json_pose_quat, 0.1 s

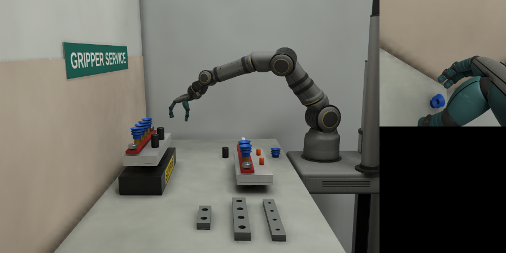R 627 -138 146, 16 -8 -98, 92 -35 18, 57, tips 13 4 105, 20 74 105, 5 74 106. Base. Camera 437 1407 413, 9 -98 -20, -100 -9 -3
{"arm": {"position": [0.627, -0.138, 0.146], "rotation": [0.079, 0.820, 0.565, 0.042], "gripper": 0.057, "thumb": [0.013, 0.004, 0.105], "index": [0.020, 0.074, 0.105], "middle": [0.005, 0.074, 0.106]}, "base": [0.000, 0.000, 0.000]}

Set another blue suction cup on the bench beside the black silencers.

{"arm": {"position": [0.660, -0.185, 0.122], "rotation": [0.088, 0.832, 0.545, 0.050], "middle": [0.006, 0.074, 0.106]}}
